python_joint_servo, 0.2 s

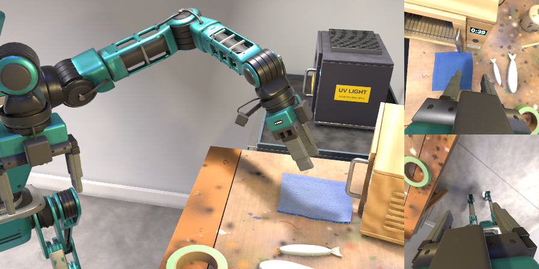R joints 114 2 -87 78 -67 98 -102, 405 64 200, 0 0 -100, 0 -100 0, 94. L joints -18 110 15 89 88 -62 44, 488 567 145, 44 29 -85, 55 -83 0, 47. Torso joints 127. Camera 1001 -11 605, -74 46 -48, 53 85 0
right.servo_j([1.985, 0.036, -1.516, 1.362, -1.175, 1.717, -1.777])
right.gripper.move(0.094)
left.servo_j([-0.313, 1.928, 0.259, 1.553, 1.535, -1.081, 0.766])
left.gripper.move(0.047)
torso.move(0.127)

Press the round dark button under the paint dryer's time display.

left.servo_j([-0.238, 1.960, 0.278, 1.544, 1.643, -1.240, 0.710])
left.gripper.move(0.087)
